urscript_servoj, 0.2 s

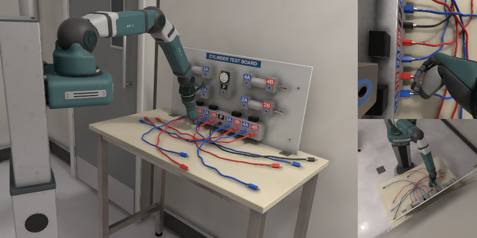R joints -30 75 66 23 138, 648 349 892, 37 67 -64, -9 -66 -74, 0, tips 18 38 106, 19 51 108, 7 45 62. Torso joints 824. Base. Camera -114 -1030 1396, 42 85 -31, 90 -43 5
servoj([-0.5170, 1.3139, 1.1493, 0.4018, 2.4105])
rq_move(255)
set_thumb([0.018, 0.038, 0.106])
set_index([0.019, 0.051, 0.108])
set_middle([0.007, 0.045, 0.062])
set_torso([0.824])
set_base([0.000, 0.000, 0.0000])

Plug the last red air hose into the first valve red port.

servoj([-0.5112, 1.3800, 1.0012, 0.4821, 2.4108])
rq_move(254)
set_thumb([0.022, 0.062, 0.089])
set_index([0.025, 0.028, 0.088])
